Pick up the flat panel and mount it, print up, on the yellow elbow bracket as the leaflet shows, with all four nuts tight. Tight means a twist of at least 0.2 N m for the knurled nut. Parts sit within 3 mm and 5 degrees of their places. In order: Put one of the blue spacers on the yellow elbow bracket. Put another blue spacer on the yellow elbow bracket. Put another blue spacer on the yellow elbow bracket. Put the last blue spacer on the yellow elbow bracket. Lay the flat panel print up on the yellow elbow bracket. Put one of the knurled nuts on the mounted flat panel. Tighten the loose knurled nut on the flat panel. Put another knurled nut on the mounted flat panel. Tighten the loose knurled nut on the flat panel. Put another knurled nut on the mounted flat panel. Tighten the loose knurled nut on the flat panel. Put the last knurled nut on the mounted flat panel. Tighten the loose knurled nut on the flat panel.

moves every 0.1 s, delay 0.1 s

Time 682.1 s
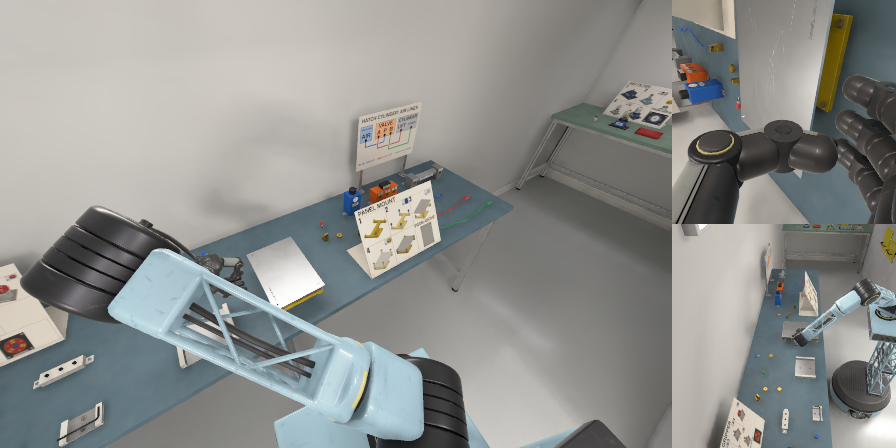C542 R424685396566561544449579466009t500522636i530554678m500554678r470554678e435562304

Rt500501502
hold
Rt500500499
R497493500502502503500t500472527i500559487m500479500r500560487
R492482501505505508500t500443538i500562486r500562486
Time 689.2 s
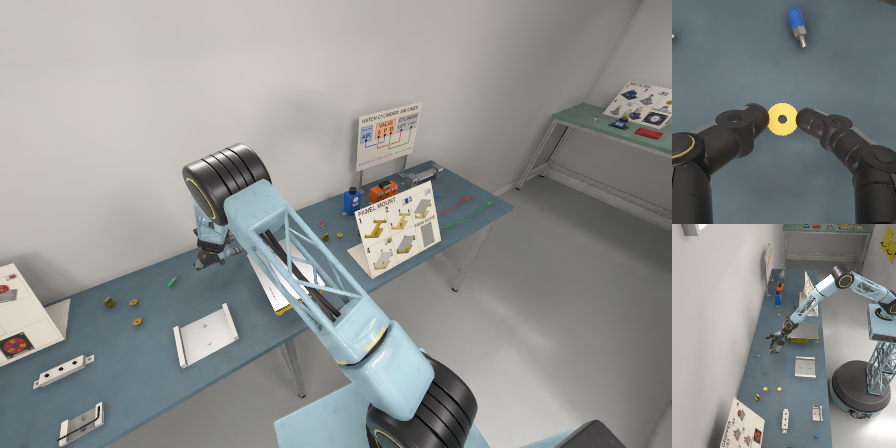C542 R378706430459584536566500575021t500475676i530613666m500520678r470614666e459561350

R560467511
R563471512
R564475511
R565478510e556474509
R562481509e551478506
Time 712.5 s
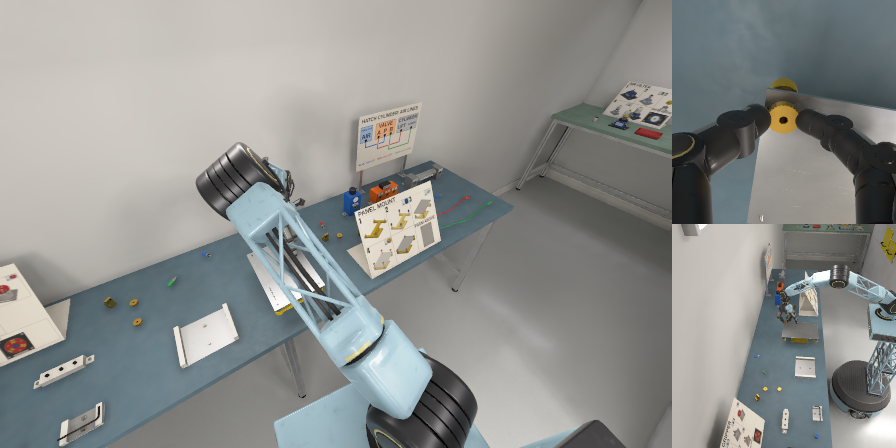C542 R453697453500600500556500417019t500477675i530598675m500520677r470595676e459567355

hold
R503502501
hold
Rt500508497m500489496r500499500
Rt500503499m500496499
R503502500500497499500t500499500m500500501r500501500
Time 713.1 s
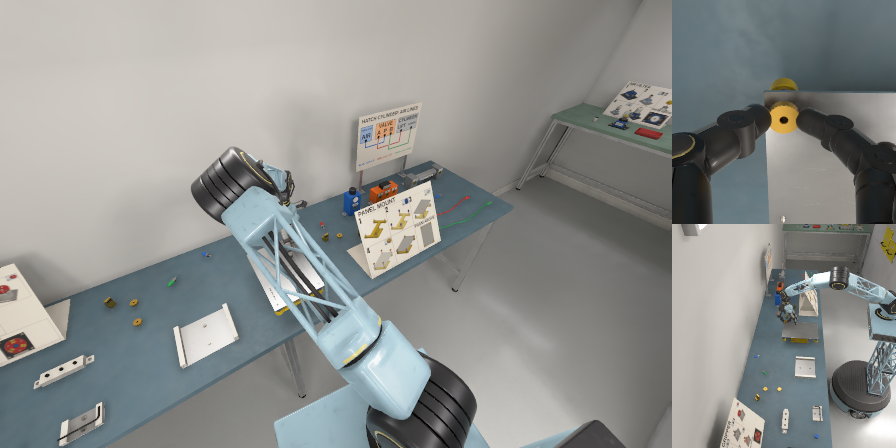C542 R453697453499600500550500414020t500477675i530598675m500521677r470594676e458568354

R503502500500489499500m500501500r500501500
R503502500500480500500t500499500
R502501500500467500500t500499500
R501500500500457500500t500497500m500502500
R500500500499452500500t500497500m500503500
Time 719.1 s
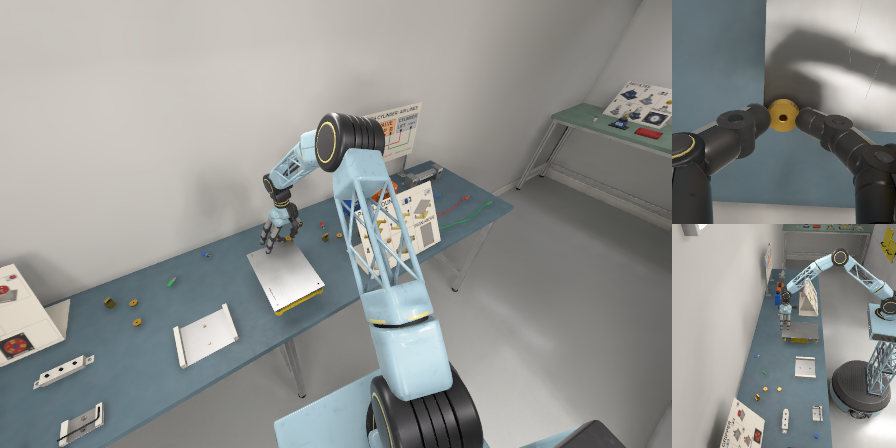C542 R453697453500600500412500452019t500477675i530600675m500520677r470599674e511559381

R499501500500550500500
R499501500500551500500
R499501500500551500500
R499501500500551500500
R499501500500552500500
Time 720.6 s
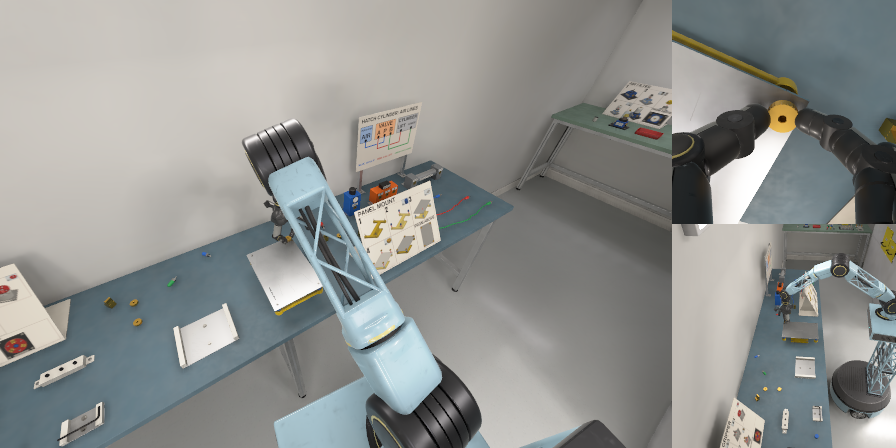C542 R453697453500600500572500570019t500477675i530598676m500519677r470596676e477558364

R501502501500550500500
R502502501500550499500
R501502501500550499500
R502502501500550499500
R502502501500549499500
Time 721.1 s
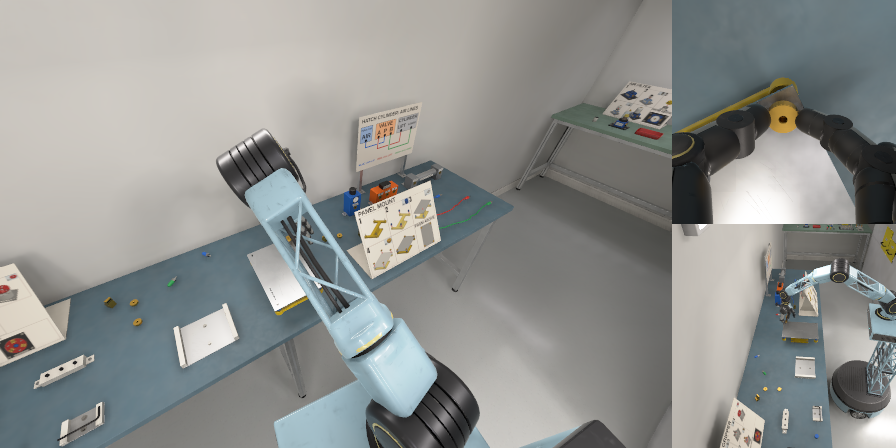C542 R453697453500600500599500486019t500477675i530598676m500519677r470596676e467562359

R502502501500549499500
R502502501501549499500
R503502501500544500500
R503502501500536500500
R503502501500524499500
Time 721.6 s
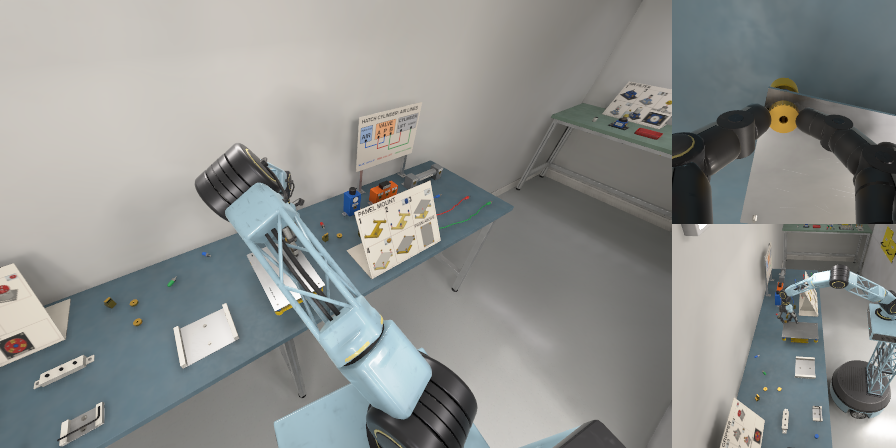C542 R453697453499600500559500419019t500477675i530598676m500520677r470596676e459567355

R503502501500512499500
hold
hold
hold
R503502501500498500500t500505499m500493498
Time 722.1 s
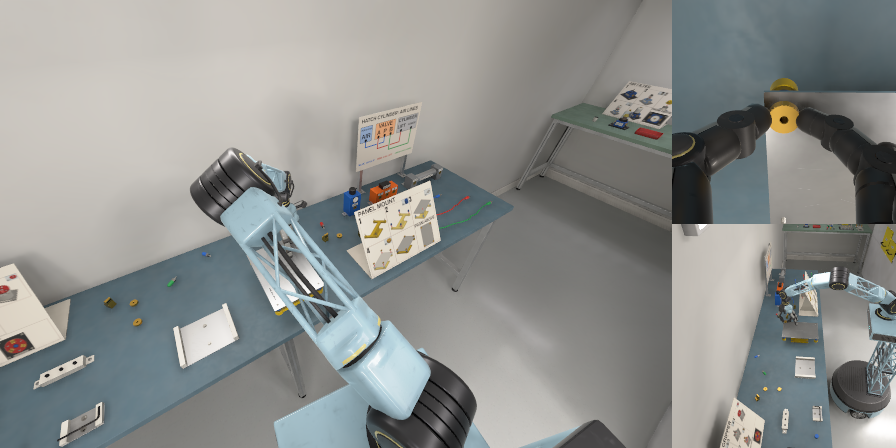C542 R453697453500600500550500413019t500477675i530598676m500520677r470596676e458568354

R503502501500496500500t500499500m500499500
R503502500500488500500m500501500
R503502500500478499500t500499500
R503501500500466499500t500499500
R501501500499457500500t500499500m500501500
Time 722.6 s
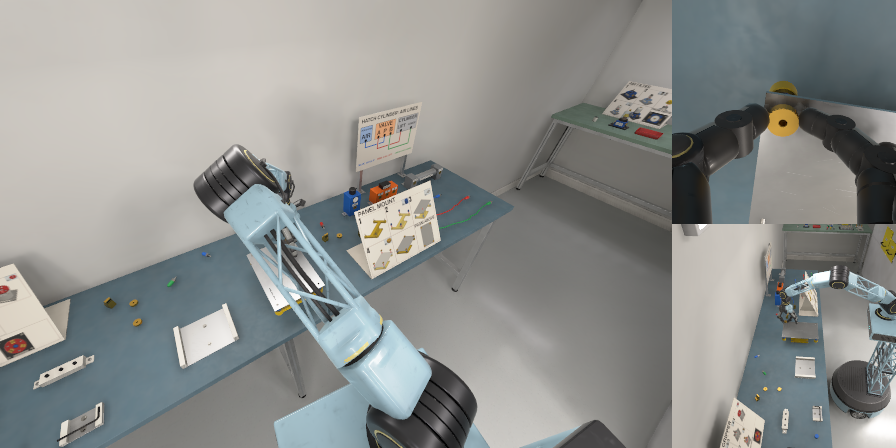C542 R453698453500600500573500432024t500475675i530598676m500522677r470596676e461566356

R501500500499452500500t500497500m500503500
R500501499499451500500
R499500498500450500500
R500500499500451501500t500500499
R501500500500451501500i500502499r500502499
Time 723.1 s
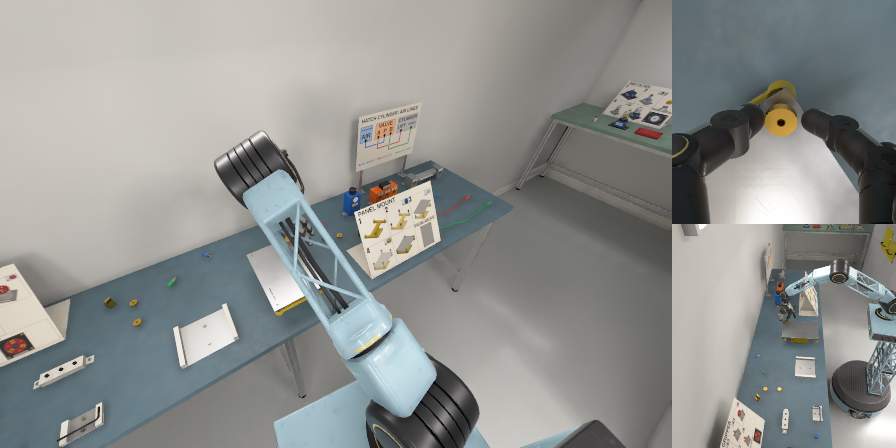C542 R453698453500600500600500504029t500472676i530598676m500525677r470596676e468562360

R500500501499451500500i500512493m500501500r500513493
R499499500500450500500
R499500500500450500500
R500500500500450500500t500500501i500510493m500501500r500510493
R500500500499450500500t500499501i500512491r500512492e518497509
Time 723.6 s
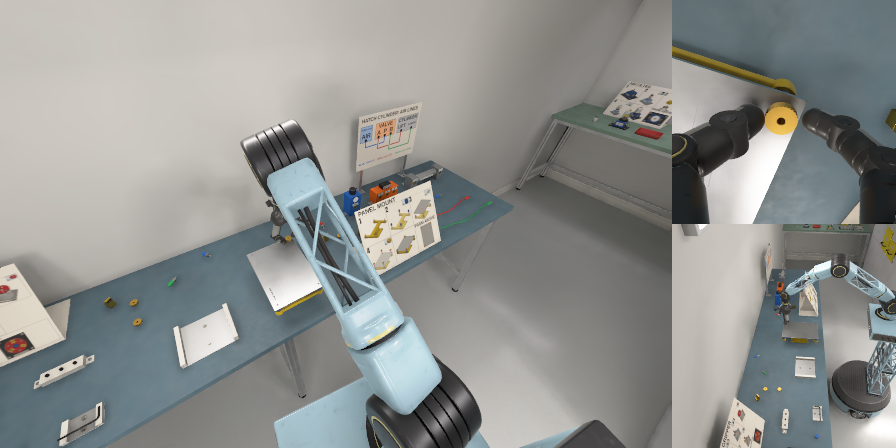C542 R453698453501600500552499586031t500472675i530611668m500526678r470610668e480558366

R499499500499449501500i500511492r500511492
R499499500500449501500r500507495
R500499501500450500500
R500500500500450500500i500502498r500503497
R499500499500450500500i500502498r500503498
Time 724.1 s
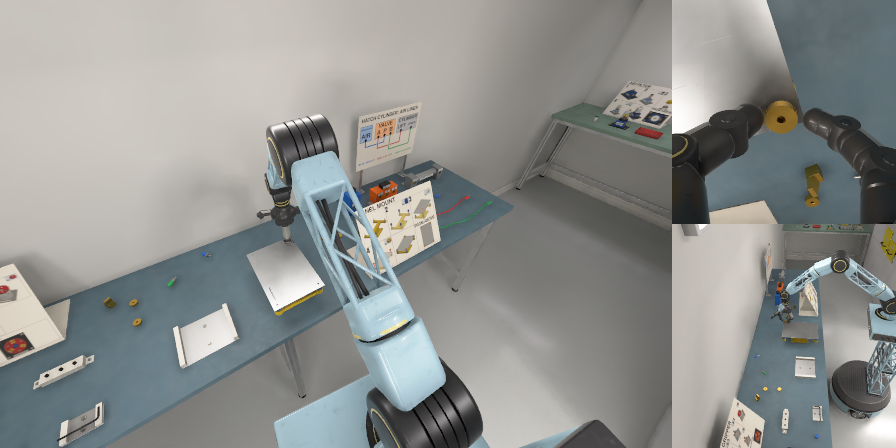C542 R453698453500600500463500593032t500471676i530622660m500526678r470621660e491556371

R500500499500449500500i500503497
R500500499500449500500r500502498
R500500500499450500500
R499500500499450500500
R500500500500450501500
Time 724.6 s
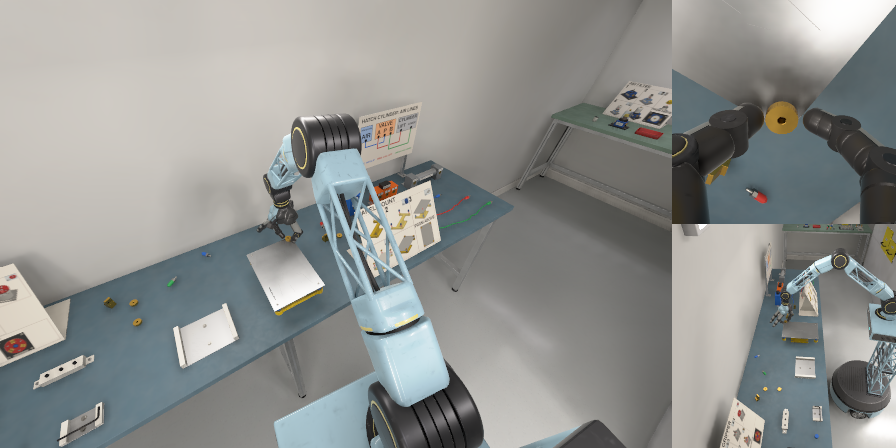C542 R453698453501600500407501536032t500471676i530624657m500526678r470624657e499557375

R500500499500450501500
R501499499500450500500
R500499500500450500500
R499500500500450500500
R500500500500450500500
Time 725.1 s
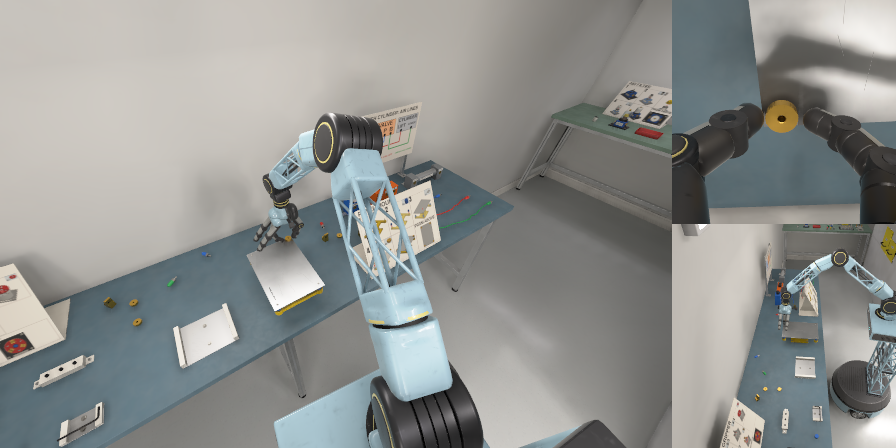C542 R453698453500600500420500440032t500471676i530625657m500526678r470624657e512559382

R500500499500450500500
R500500499500451501500
R500500500500452501500
R501500500500452500500
R500500500500452500500
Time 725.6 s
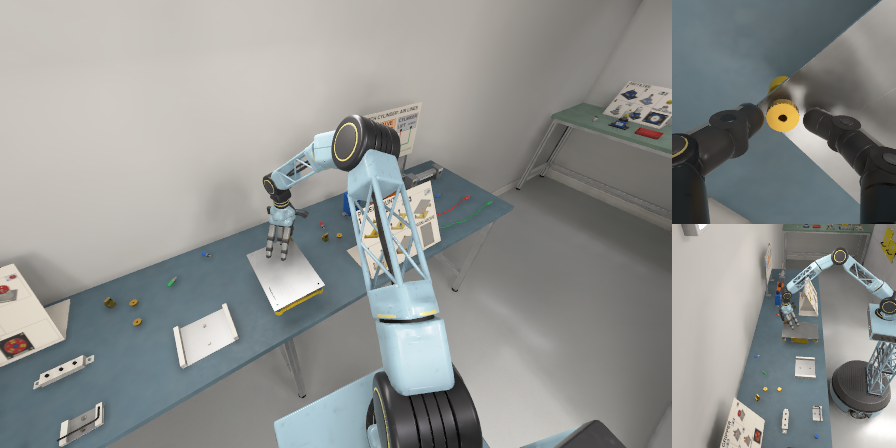C542 R453698453500600500496500400032t500471676i530625657m500526678r470624657e522564386

R500500500500452500500
R501500500500452500500
R500499500500458501500
R500500500500467501500
R500500500500480500500
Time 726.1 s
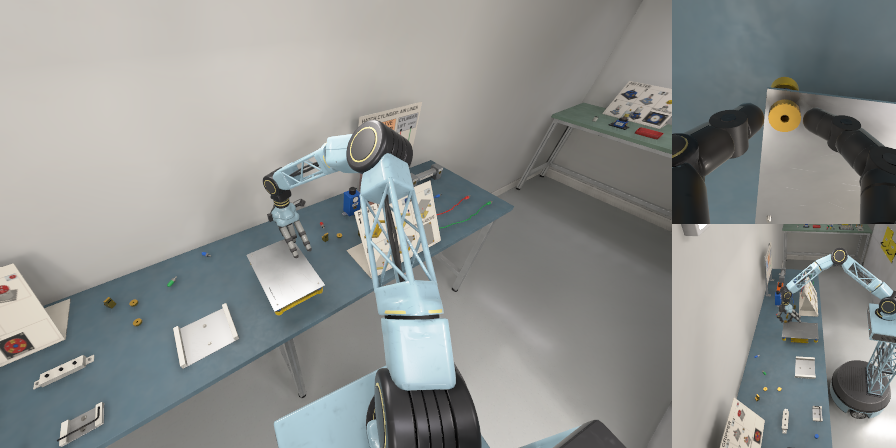C542 R453698453500600500564500423032t500471676i530625657m500526678r470624657e529568390

hold
R500500499500499500500
hold
R500500500t500501500
Rt500504500m500497500
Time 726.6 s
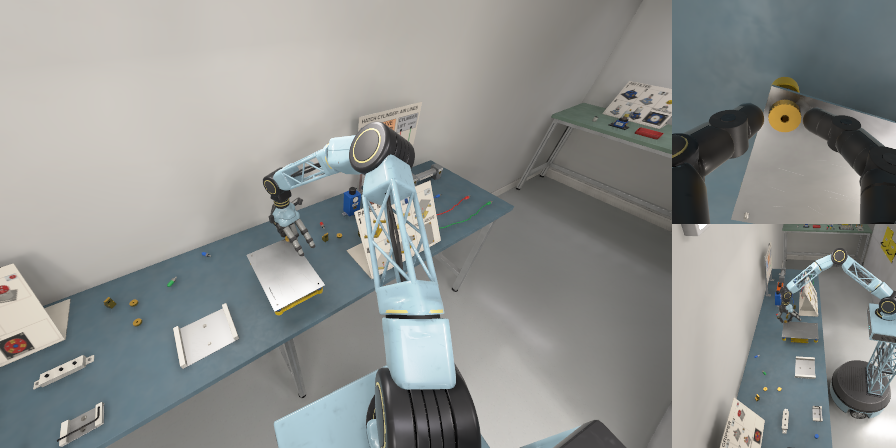C542 R453698453500600500573500431032t500471676i530625657m500526678r470624657e531570390

R500499500500501500500t500505500m500496500
R500500500500502500500t500505500
R500500500500502500500t500505500m500496500
R500500500500504500500t500501500m500499500
R500500500500507500500t500503499i500498502m500494498r500498502
R500500500500514500500t500507497i500493506m500487495r500495505
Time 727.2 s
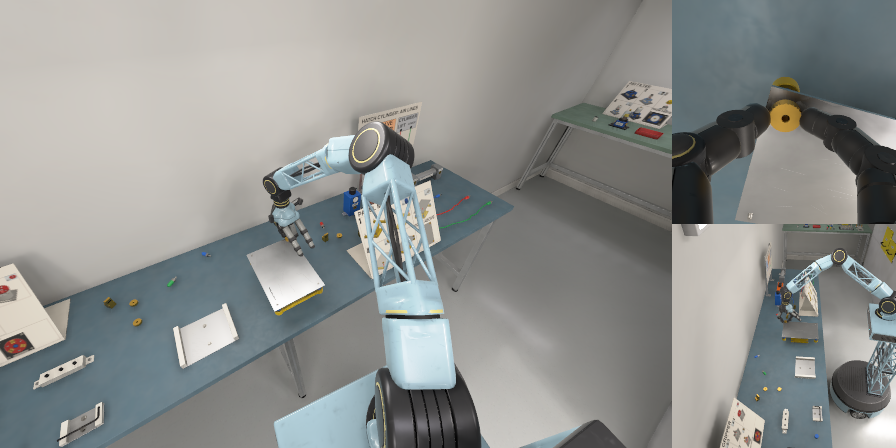C542 R453698453500600500570500429023t500476676i530625657m500523678r470624657e531569390

R500500500500523500500t500510496i500493506m500484494r500493506
R500500500500534500500i500492506r500492506
R499499499500542500500t500510497i500492506m500484495r500492506
R499499499500547500500i500492506r500492506
R499500499500548500500i500492505m500485495r500492505
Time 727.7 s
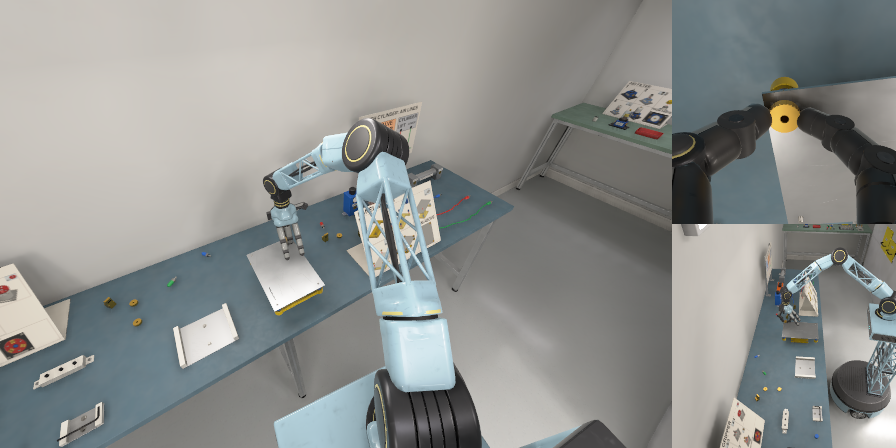C542 R453698453500600500529500404020t500478675i530615665m500521677r470615664e526566388

R499500500500548500500i500492505r500492505
R499500500500548500500t500511496i500492505r500492505
R499500500499549500500i500492505r500492505
R499500500499550500500i500492504r500492505
R499500500499550499500
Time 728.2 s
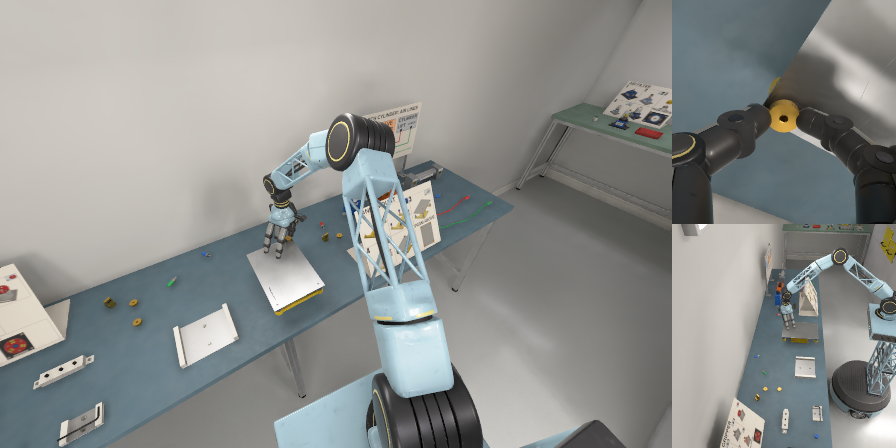C542 R453698453499600500438500422019t500477675i530602673m500520677r470602673e514560382

R499500499500549499500
R499500499500549500500i500497501r500499500
R499500500500550500500
R499500500500551500500
R499500500500551500500r500498500
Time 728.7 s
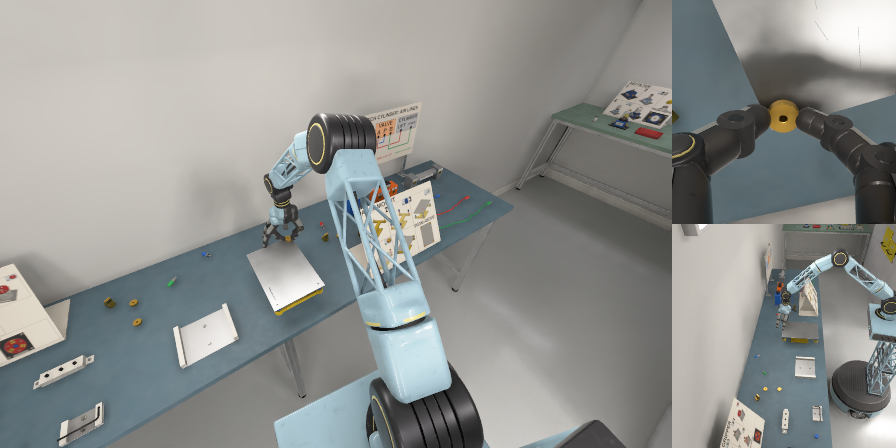C542 R453698453500600500400500491019t500477675i530596676m500520677r470597675e506558378

R499500500500551500500
R499501500500552500500m500487495r500497501
R499501500500552500500
R500500500500552500500
R500501501499552500500
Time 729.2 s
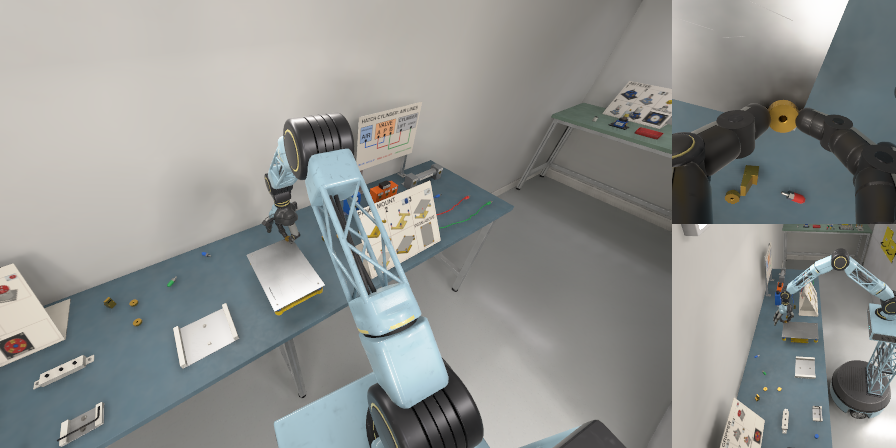C542 R453698453500600500434500575019t500477675i530595676m500520677r470595676e495556373

R500501501500552500500
R500501501500552499500
R500501501500552499500
R500501501500551500500
R501500501500550500500
